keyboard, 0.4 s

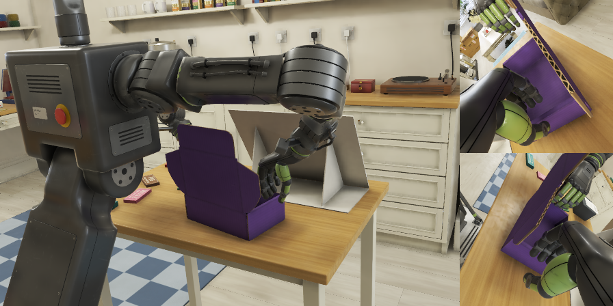R 74 411 974, -5 100 7, -72 -8 69, 26, tips 15 26 124, 21 67 126, 3 67 125, -12 68 121, -28 70 110. L -117 439 1188, 6 100 -4, -73 7 68, 30, tips 15 -24 124, 21 -70 126, 4 -69 126, -12 -70 121, -28 -72 109. Base. Camera 1335, -2 29 96, 100 8 0

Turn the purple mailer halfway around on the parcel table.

L> f18 w2 x1
